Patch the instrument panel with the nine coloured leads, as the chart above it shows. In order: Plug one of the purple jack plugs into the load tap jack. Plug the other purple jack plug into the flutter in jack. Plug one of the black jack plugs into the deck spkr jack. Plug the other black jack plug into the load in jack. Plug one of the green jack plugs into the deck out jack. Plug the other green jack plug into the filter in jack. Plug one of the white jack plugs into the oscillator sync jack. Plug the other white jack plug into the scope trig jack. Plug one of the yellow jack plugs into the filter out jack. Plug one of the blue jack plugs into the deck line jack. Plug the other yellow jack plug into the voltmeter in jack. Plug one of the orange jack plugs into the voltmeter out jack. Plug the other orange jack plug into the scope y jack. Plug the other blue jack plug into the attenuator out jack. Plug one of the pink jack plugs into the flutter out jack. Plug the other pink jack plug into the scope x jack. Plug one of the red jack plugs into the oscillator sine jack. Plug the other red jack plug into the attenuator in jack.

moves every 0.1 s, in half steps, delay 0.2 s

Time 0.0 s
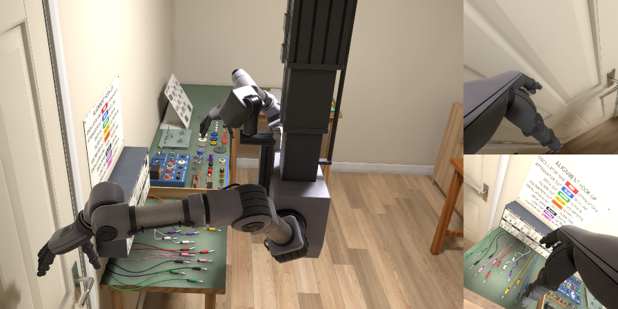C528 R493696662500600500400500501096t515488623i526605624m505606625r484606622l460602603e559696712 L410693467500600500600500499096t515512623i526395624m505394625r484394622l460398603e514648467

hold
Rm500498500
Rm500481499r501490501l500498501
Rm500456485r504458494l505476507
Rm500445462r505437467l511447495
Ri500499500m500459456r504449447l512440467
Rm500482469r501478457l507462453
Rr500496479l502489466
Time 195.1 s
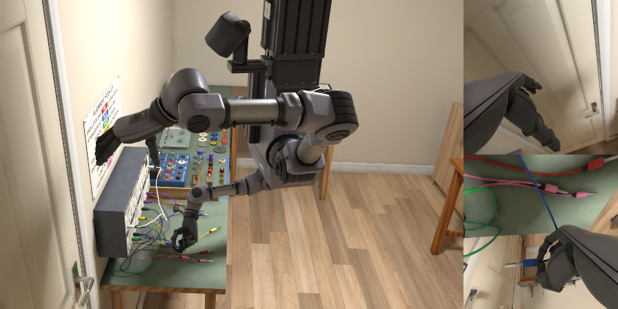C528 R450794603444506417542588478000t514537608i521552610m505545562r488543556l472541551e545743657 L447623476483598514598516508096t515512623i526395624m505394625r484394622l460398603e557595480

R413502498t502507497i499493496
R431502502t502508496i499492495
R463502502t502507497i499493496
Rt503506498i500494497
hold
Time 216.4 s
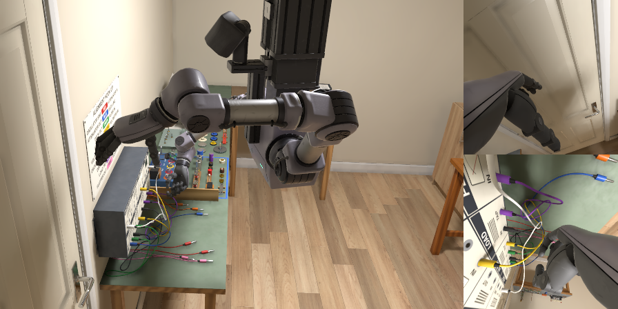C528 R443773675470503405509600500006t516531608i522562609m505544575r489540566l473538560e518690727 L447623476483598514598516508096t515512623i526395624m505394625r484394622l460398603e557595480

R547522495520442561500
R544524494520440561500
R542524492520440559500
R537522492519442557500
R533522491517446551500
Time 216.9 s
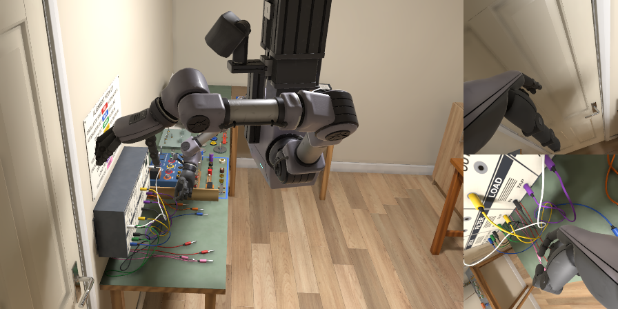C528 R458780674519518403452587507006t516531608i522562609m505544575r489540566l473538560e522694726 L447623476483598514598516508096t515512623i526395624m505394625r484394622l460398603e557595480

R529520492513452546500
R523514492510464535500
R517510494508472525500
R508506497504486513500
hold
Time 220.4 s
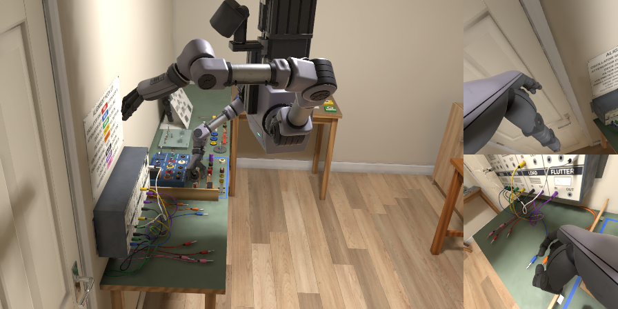C528 R475794731552572454418527450006t516531608i522562609m505544575r489540566l473538560e532703781 L448623537483598514598516508096t515512623i526395624m505394625r484394622l460398603e558595541

R533548479512430555500
R528556476511428553500
R514574472511436547500
R494588475508448537500
R447576486505468522500
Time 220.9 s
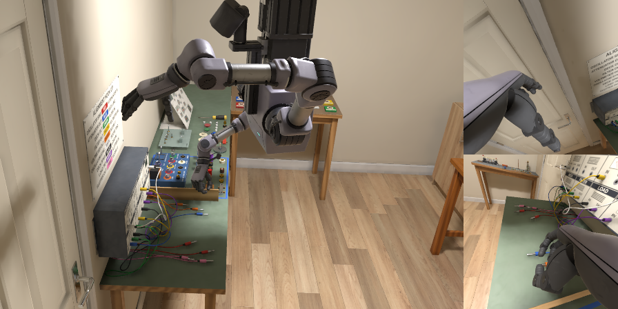C528 R482809726527596489456503410006t516531608i522562609m505544575r489540566l473538560e543718768 L448623537483598514598516508096t515512623i526395624m505394625r484394622l460398603e558595541

R403552501
R394524510
R421508509
R460502507
R484500503501500502500
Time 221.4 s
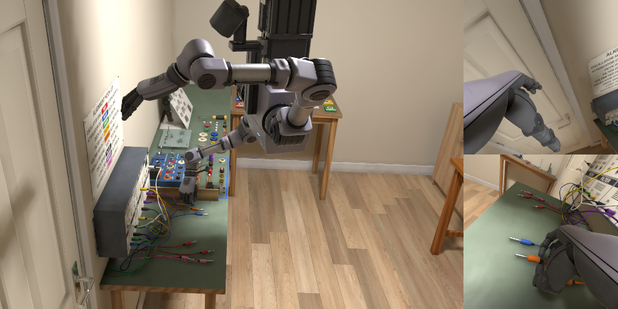C528 R462822726520598494469501405006t516531608i522562609m505544575r489540566l473538560e526733751 L448623537483598514598516508096t515512623i526395624m505394625r484394622l460398603e558595541

hold
hold
hold
hold
R500500500
R499500498
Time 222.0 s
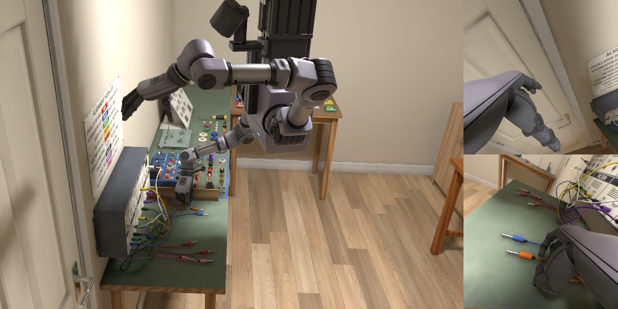C528 R460822726519598495469501405006t516531608i522562609m505544575r489540566l473538560e525734751 L448623537483598514598516508096t515512623i526395624m505394625r484394622l460398603e558595541

hold
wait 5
R503508491
R508518478
R508526474
R506530481
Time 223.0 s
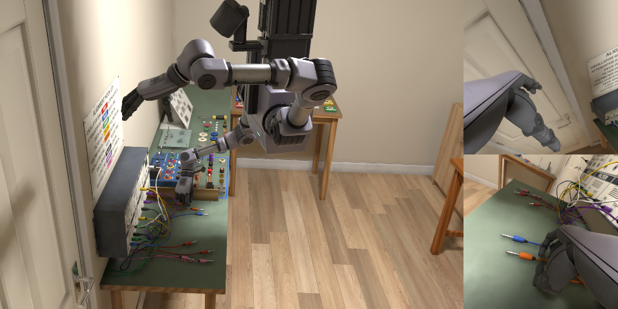C528 R461823724519598495469501405006t516531608i522562609m505544575r489540566l473538560e525735748 L448623537483598514598516508096t515512623i526395624m505394625r484394622l460398603e558595541

R501526491
R501520497
R500510500
hold
hold
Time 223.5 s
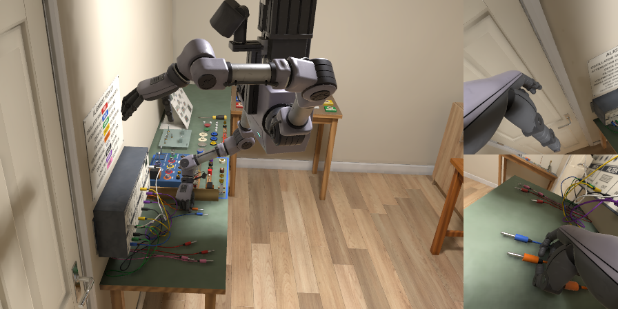C528 R462829722519598495469501405006t516532608i522562609m505544575r489540566l473538560e524737744 L448623537483598514598516508096t515512623i526395624m505394625r484394622l460398603e558595541

R502502499500502500500t500503500i500497500
R502502499500504500500t500505500i500495500
hold
R500502500500502500500i500496500
R500502500500504500500t499502501i499496501
Ri499496501
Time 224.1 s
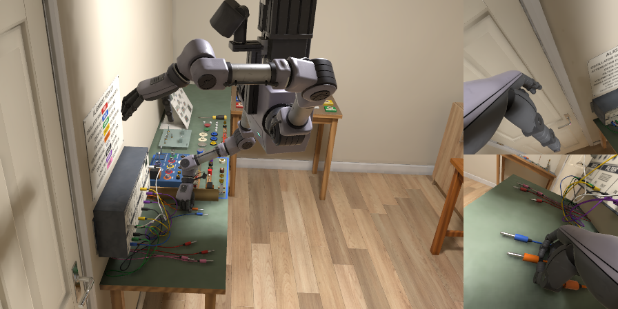C528 R462829721519598494467501405000t516536607i522556609m505544575r489540566l473538560e524737744 L448623537483598514598516508096t515512623i526395624m505394625r484394622l460398603e558595541

R502502499500504500500t500499500i500499499m500500499
R504500501t501504498i500496497m500500497r500500498l500500498
R518484498t501510495i499490494r500500497
R535464497t501510496m500500497l500500497
R565454493t501505498i500495497m500500497r500500497
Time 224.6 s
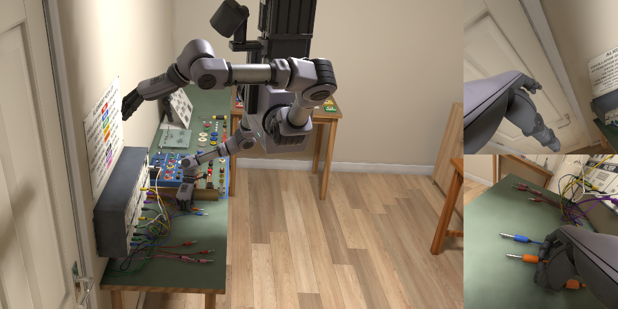C528 R463828721518598494465501406000t516537607i521553609m505544572r489540564l473538558e527736745 L448623537483598514598516508096t515512623i526395624m505394625r484394622l460398603e558596541

R583448489499502498500t501506498i499494497m500500497r500500497l500500498
R575432485497510492500t502508497i500493496m500500497l500500498
R547416484495520485500t502509496i499491495m500500497r500500497l500500498
R518418477491538472500t502510495i499490494m500500497l500500498
R501430472488556458500t502511495m500500497r500501497l500501498
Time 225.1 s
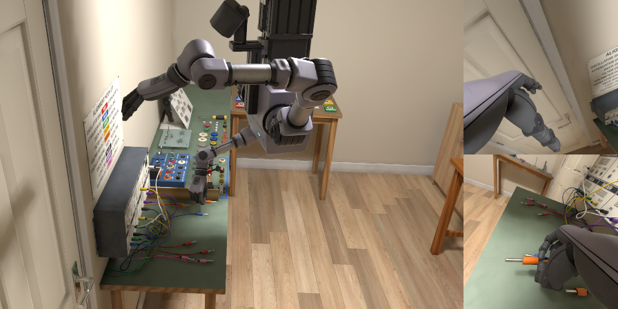C528 R480811718523597492458502409000t515538608i521553609m505544568r489540560l473538555e546725759 L448623537483598514598516508096t515512623i526395624m505394625r484394622l460398603e559595541

R490440470486564452500i499490494m500500497l500501498
R484452472486564452500m500500497r500501498l500501498
R484460470485564450500
R481462468483562449500
R479466469483562449500m500501499r500501499l500501499
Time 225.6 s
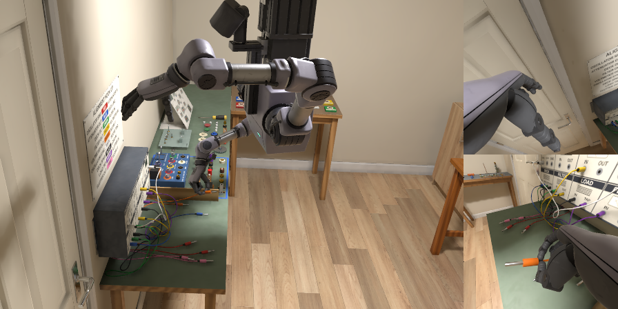C528 R479795709547579461420520443000t514539607i521552609m505544563r488541557l472539552e545719766 L448623537483598514598516508096t515512623i526395624m505394625r484394622l460398603e558595541

R479470469485560448500
R479472467484562446500
R477474470482560447500
R475474470482560445500
R473476469482558445500
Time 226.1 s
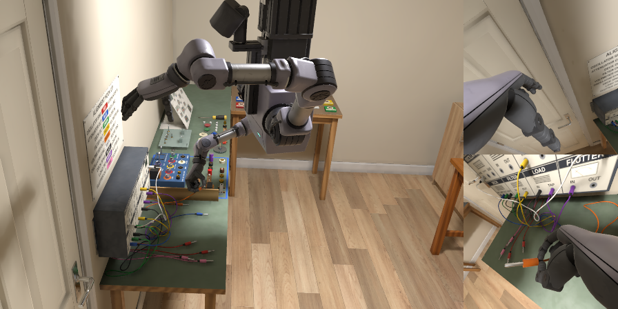C528 R473786700546547425418555484000t514539607i521552609m505545562r488542556l472540551e544720765 L448623537483598514598516508096t515512623i526395624m505394625r484394622l460398603e558595541

R472476467484558444500
R472478467484556444500
R473480469481556443500
R468480468480556441500
R466480467480554441500
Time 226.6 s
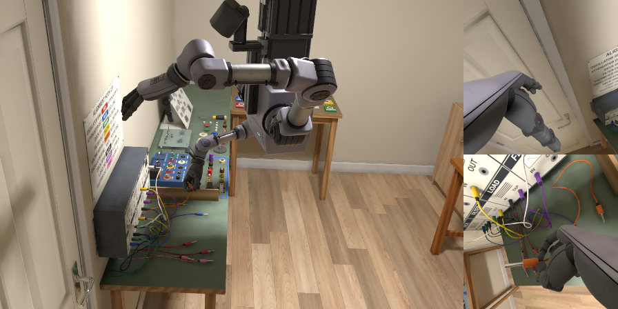C528 R465779690516516403454588507000t514539607i521552609m505545562r488542556l472540551e545724760 L448623537483598514598516508096t515512623i526395624m505394625r484394622l460398603e558595541

R463480466480554441500
R460480469480554441500
R456480468479552442500
R448482469478552440500
R444484470479548442500
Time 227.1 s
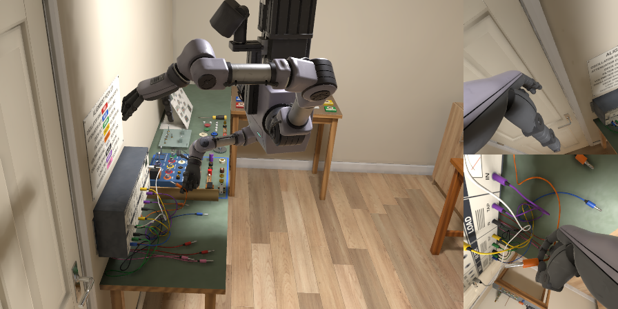C528 R453773682471502404509600499000t514539608i521552609m505545562r488542556l472540551e544732750 L448623537483598514598516508096t515512623i526395624m505394625r484394622l460398603e558595541

R437486475483540449500
R431486477486534458500
R432490485492520475500
R441496492496508489500
R461498498t503509496i499491495r500501500
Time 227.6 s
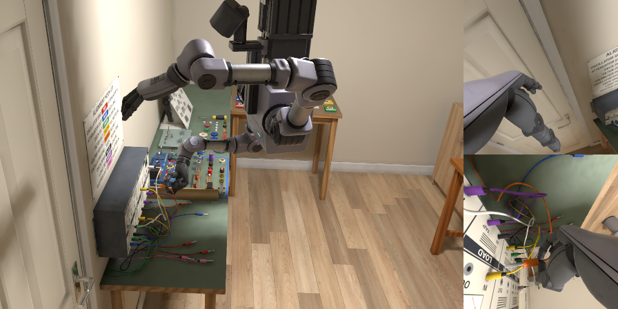C528 R435769676442507419544587476000t513539608i521552609m505545562r488542556l472540551e533740738 L448623537483598514598516508096t515512623i526395624m505394625r484394622l460398603e558595541

Rt503506498i500494497
Rt503504498i500495498
Rt503505498
hold
hold
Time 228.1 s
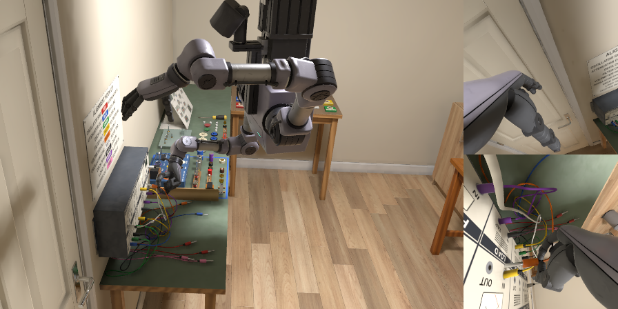C528 R430769675442507419545586476000t514538608i521553610m505545562r488543556l472540551e528740736 L448623537483598514598516508096t515512623i526395624m505394625r484394622l460398603e558595541

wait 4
R488500496501508502500
R478500492501514504500
R478500492
R483500499
R485500501500502500500
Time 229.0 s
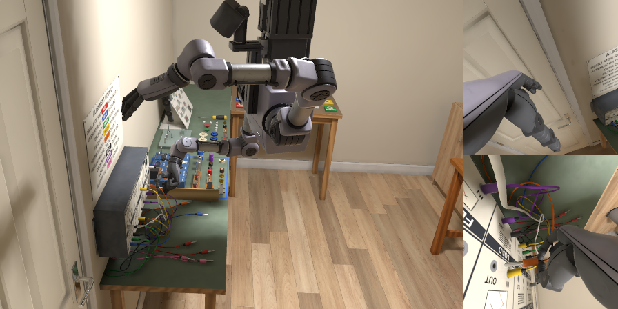C528 R427769674437507422542587474000t514538608i521553610m505545562r488543556l472540551e528742732 L448623537483598514598516508096t515512623i526395624m505394625r484394622l460398603e558595541

R489500499
R489500499
R491498503
R496498512500498500500
R503498522502494499500
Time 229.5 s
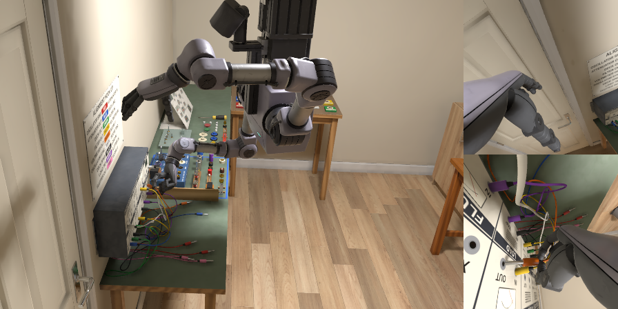C528 R424769675436506423541587473000t514538608i521553610m505545562r488543556l472540551e525742731 L448623537483598514598516508096t515512623i526395624m505394625r484394622l460398603e558595541

R502498531502492499500
R497496530500492500500t502506497i499494496
R491496528501494502500t503507497i500493496
R485494524501494502500t503508497i499491495
R488494515501496502500t503509496i499490494
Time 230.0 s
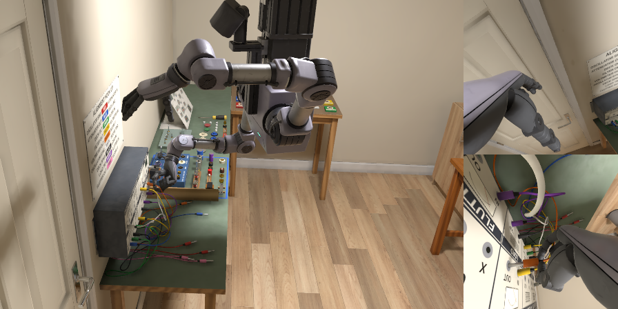C528 R425769681441507420543587476000t513538608i521553610m505545562r488543556l472540551e523738741 L449623537483598514598516508096t515512623i526395624m505394625r484394622l460398603e559595541

Rt504509496i499488492
Rt504510495i499487491
hold
R494498500
R489496499
